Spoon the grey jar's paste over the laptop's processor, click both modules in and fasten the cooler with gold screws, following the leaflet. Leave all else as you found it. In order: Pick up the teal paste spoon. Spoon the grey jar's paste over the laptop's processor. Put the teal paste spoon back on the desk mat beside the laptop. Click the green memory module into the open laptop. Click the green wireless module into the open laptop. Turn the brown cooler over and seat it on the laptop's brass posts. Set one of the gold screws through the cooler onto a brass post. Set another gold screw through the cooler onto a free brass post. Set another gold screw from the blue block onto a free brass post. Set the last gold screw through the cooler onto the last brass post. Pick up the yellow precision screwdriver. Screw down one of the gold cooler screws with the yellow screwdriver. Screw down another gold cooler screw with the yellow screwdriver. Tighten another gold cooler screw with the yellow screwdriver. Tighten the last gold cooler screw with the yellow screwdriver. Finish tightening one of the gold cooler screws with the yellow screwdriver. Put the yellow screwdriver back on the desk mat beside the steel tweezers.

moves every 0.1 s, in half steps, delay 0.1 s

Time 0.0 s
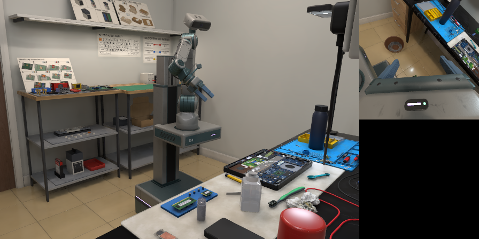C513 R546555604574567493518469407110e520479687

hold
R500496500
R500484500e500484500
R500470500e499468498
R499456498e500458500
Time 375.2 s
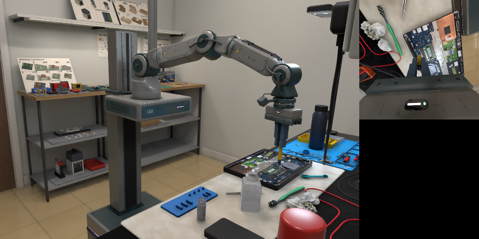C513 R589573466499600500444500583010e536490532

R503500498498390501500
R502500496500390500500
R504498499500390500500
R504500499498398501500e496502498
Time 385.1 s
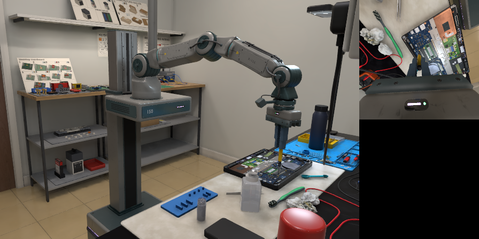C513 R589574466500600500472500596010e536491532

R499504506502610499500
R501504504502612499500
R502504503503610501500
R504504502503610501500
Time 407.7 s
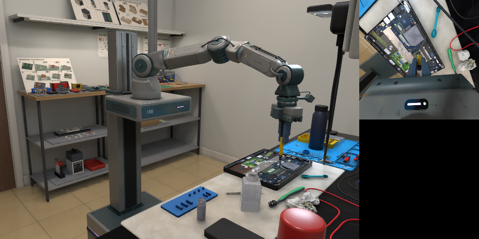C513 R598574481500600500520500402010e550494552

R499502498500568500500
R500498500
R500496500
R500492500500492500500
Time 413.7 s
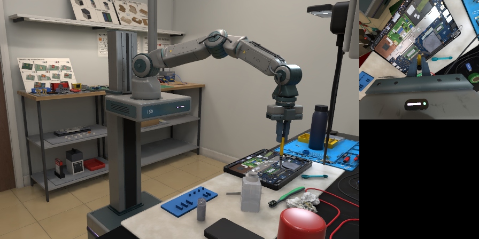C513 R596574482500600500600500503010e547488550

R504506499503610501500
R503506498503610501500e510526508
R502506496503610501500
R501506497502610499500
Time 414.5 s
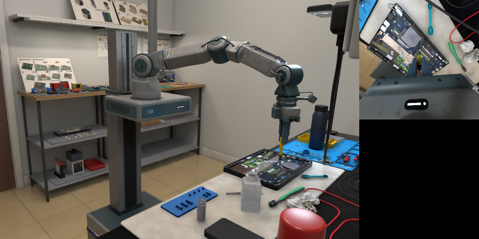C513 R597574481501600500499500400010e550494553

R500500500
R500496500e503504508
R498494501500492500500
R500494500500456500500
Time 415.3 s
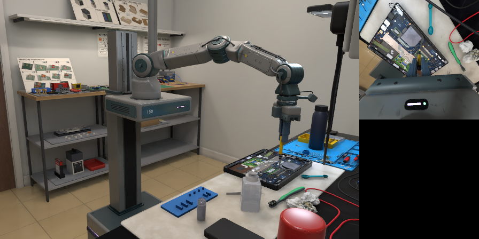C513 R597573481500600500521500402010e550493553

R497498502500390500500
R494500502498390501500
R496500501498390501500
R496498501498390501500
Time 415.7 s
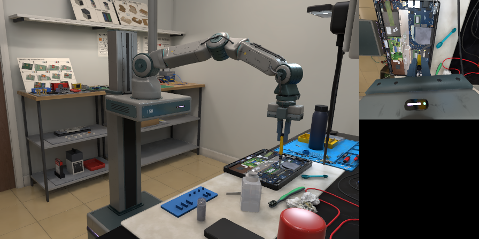C513 R597573482500600500585500447010e549490552

R496498501498390501500
R496498501498390501500e494490492
R496500498498390501500
R496502498498390501500
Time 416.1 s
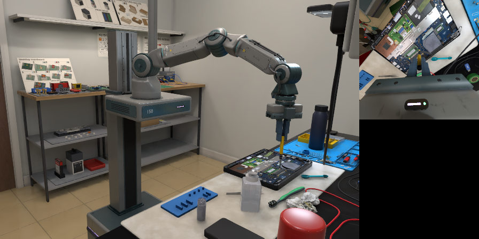C513 R596573482500600500597500525010e547486550

R498498497498390501500
R498498497498390501500
R498498497498390501500
R498500494498390501500
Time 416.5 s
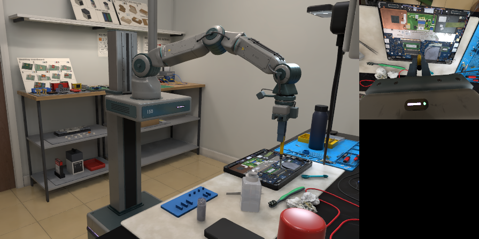C513 R595573481500600500549500587010e544484547

R501498494498390501500e490498485
R502500496498392501500
R502500499498390501500
R502498496498390501500
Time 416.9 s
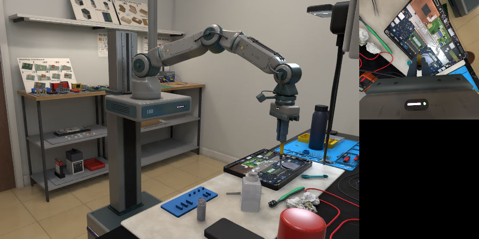C513 R595573480500600500471500596010e542483543

R503498498498390501500
R503500498498390501500
R503500498500390500500e489502488
R503500498500390500500
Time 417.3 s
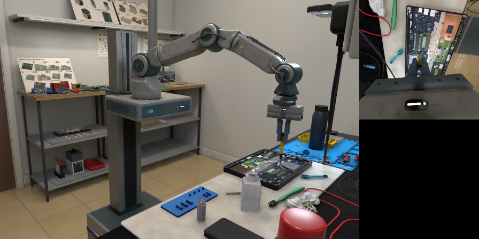C513 R596573480499600499411500545010e539483539

R506500501498398501500
R501498502497436499500
R498500501499476498500
R498500501
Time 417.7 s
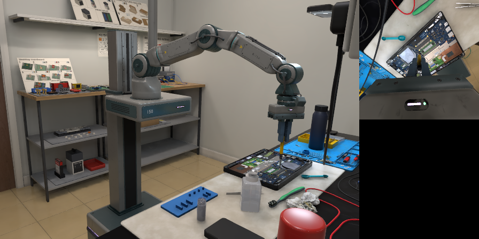C513 R597573480500600499402500482010e537483537

hold
R502500499501500502500
R502502499
R500508500500500500500
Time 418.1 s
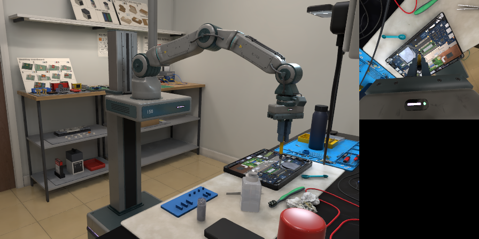C513 R597573480500600500402500478010e537483537

R500508500
R500506500
hold
hold
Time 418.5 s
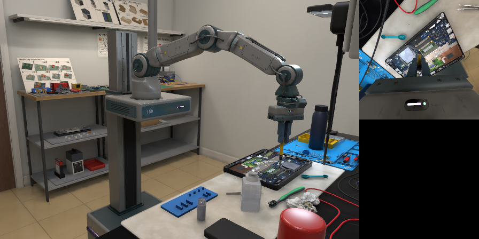C513 R597574480500600500403500478010e537484536

R498504501500544500500
R496504501502590499500
R496504501502610499500
R496504501502610499500
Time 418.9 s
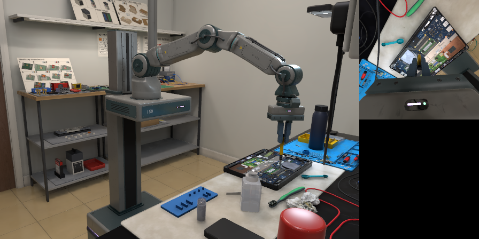C513 R596574480500600500400500509010e538483537

R496504501503610501500
R497504502503610501500e516506523
R495504503502612499500
R497504507500612500500
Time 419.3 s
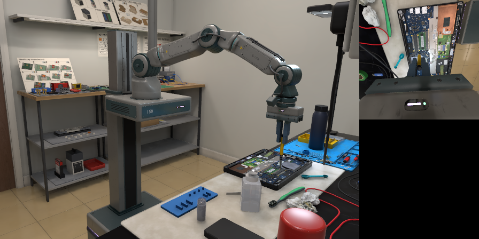C513 R596574480500600500437500578010e540484541

R501504504501610502500
R499504503503610501500
R499504506502610499500
R501506504502610499500
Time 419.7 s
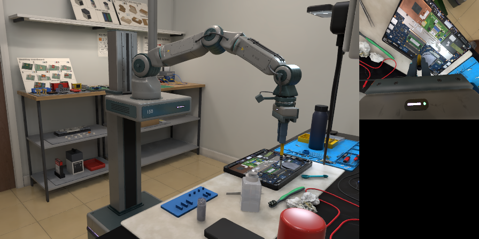C513 R596574481500600500513500599010e543484545

R502506503503610501500e515518519
R504506502503610501500
R502506503502610499500
R502506503502610499500
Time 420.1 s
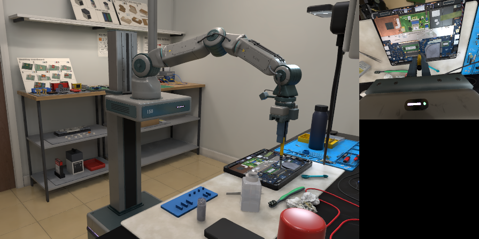C513 R596574482500600500580500560010e546486548

R503506501502610499500
R503506501502610499500e513520513
R503506501502610499500
R503506501502610499500
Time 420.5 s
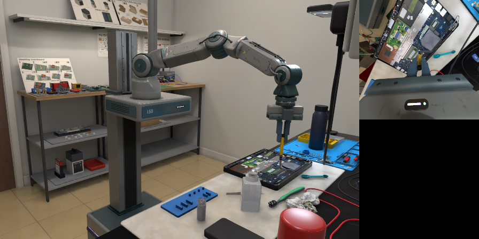C513 R597574482500600500599500484010e548489551

R503506498503610501500
R505506497503610501500
R502506496502610499500
R499506496502610499500e507518510
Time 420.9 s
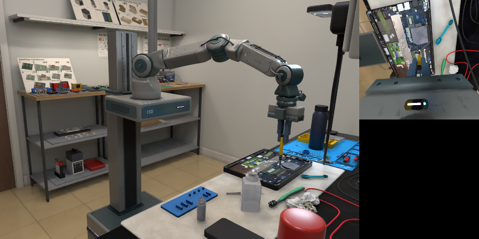C513 R597574481500600500557500418010e549492552

R499506496502612499500
R502506496501604502500
R499502498500566500500
R497500499
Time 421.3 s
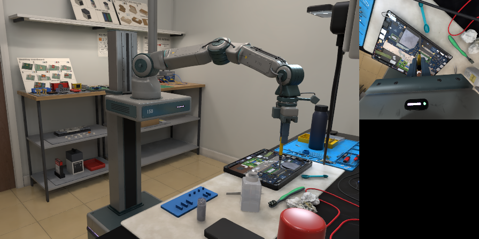C513 R598574481500600500481500402010e551495553

R500496500500504500500
R502494499501492502500
R500494500500454500500
R498496501500414500500
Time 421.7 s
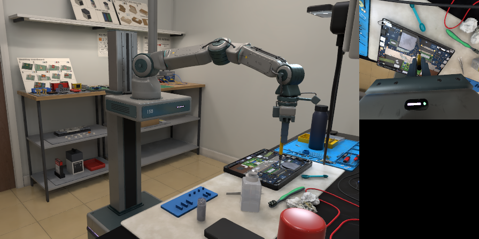C513 R598573481500600500472500404010e551495553

R499496506498394501500e498488501
R499500506498392501500
R499500506498392501500
R497498502498390501500
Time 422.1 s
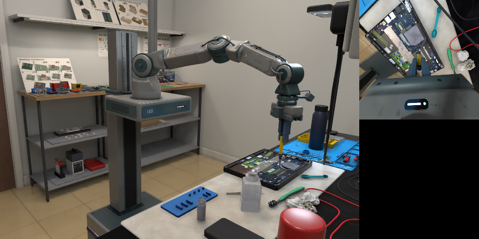C513 R597573481500600500540500408010e550492553

R497498502498390501500
R495500503498390501500e495486493
R496498501498390501500
R493500497500390500500
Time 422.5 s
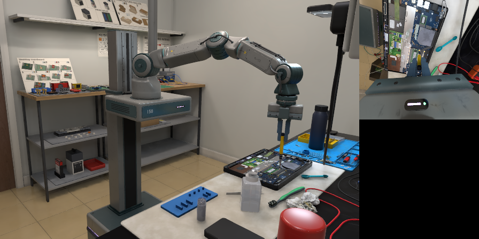C513 R597573482500600499594500465010e548489552

R493500497500390500500
R494500499498390501500e492488491
R497498499498390501500
R498498497498390501500
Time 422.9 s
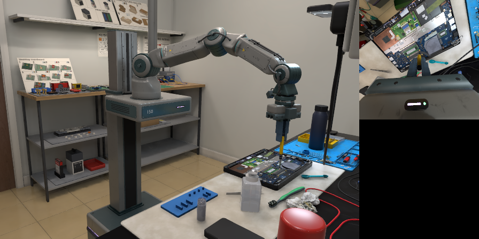C513 R596573482500600500590500544010e546486549

R498498494498390501500
R499500496498390501500
R501500497498390501500e491496487
R501500497498390501500
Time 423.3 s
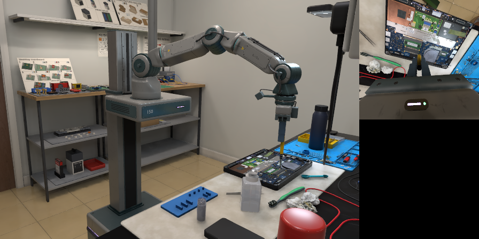C513 R595573481500600500531500595010e543484545

R501500494498390501500
R502498496498390501500
R501498497497390499500
R502498499497390499500
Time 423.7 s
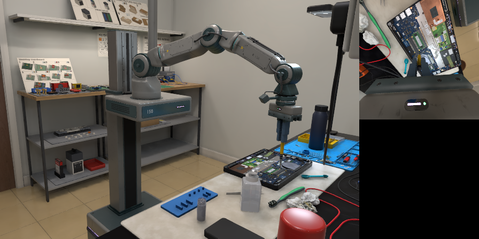C513 R596573480499600500452500588010e541483542

R503500498498392501500e490502485
R503500498498392501500
R503502501498390501500
R504498499498396501500
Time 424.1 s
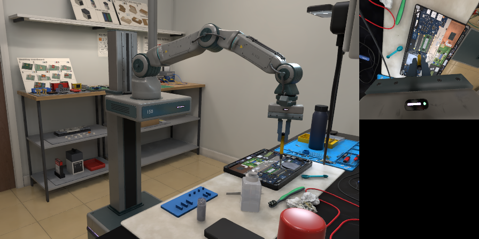C513 R596573480500600499404500527010e538483539

R503500498500434500500
R502500499
R498500501
R498498501500500500500
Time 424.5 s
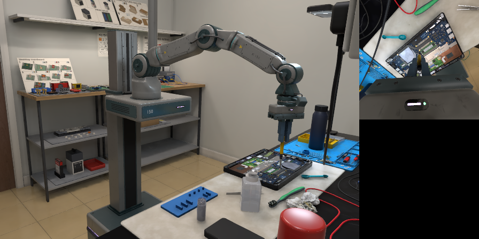C513 R597573480500600500402500478010e537483536

hold
R500500500
R500504500
R499508498
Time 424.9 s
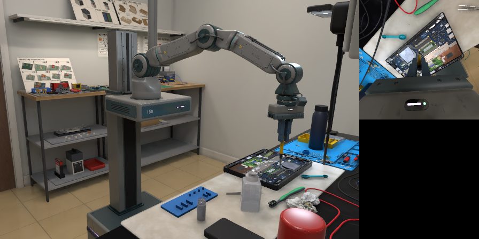C513 R597573480500600500402500478010e536483536

R499508498
R500506500
hold
R500504500
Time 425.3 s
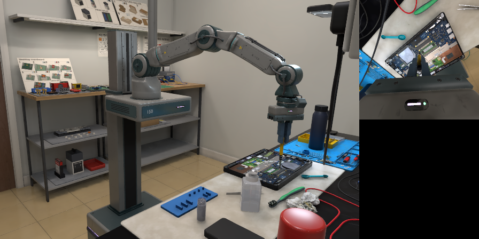C513 R597574480500600500402500478010e537484536

hold
hold
hold
hold
hold
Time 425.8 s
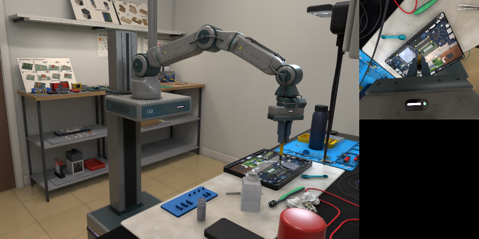C513 R597574480500600500402500478010e537484536

R500506500
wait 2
R498506501500544500500e511502512
R496508501502588499500
R494508502502610499500
R496508501503612501500
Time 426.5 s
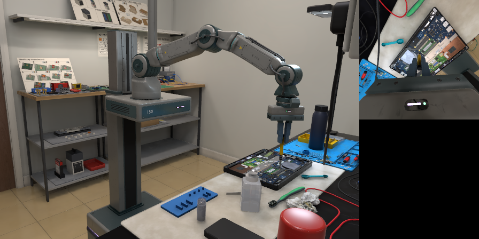C513 R596574480500600500400500508010e538483538

R497508502503612501500
R498508504501610502500
R499508506500610500500e520504525
R498508504502612499500e518504522
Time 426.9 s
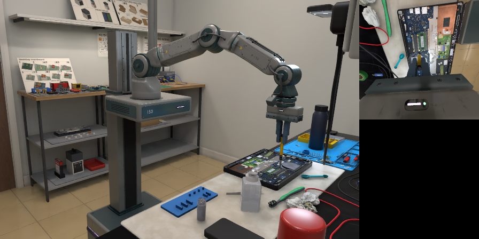C513 R596574480500600500437500577010e540483541

R498508504502612499500e516506520
R499508503503610501500e514512517
R501508504503610501500e515512519
R501508504502612499500e515510519
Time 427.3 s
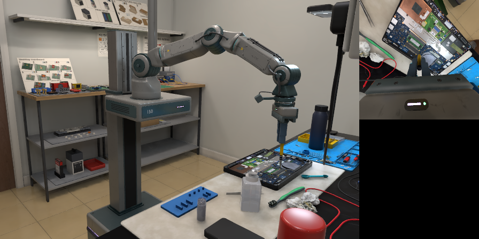C513 R595574481500600500512500599010e543484545

R501508504502612499500
R502508503503610501500
R504508502503610501500
R504508502503610501500
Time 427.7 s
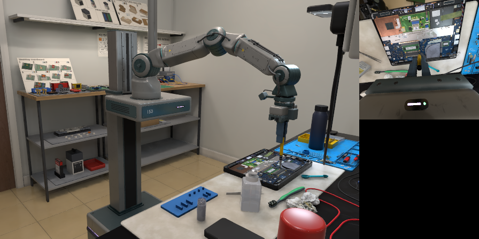C513 R596574482501600500580500560010e546486548

R504508502502610499500
R503508501502612499500e515520514
R503508501502612499500
R504508499503610501500
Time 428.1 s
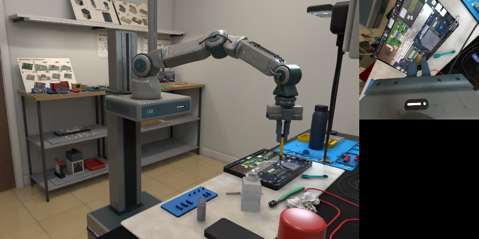C513 R596574482501600500599499483010e548489551

R503508498503610501500
R503508498502610499500
R502508496502610499500
R501508497502610499500e510522508
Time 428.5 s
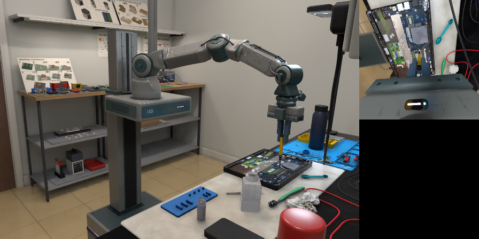C513 R597574481500600500556500417010e550492552

R501508497502610499500
R501508497502602499500
R502506496503566501500
R503502498501526502500
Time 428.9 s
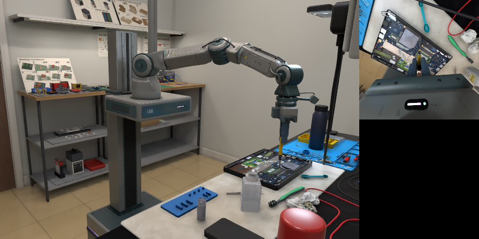C513 R597574481500600499482499402010e551495553

R502496499
R498494501499492498500
R499492503499454498500
R501496504498414501500
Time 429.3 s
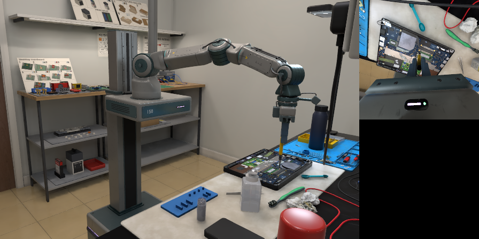C513 R597574481500600500472500404010e551495553

R501498504498394501500e498490497
R497500502500390500500
R498498504498390501500
R498498504498390501500
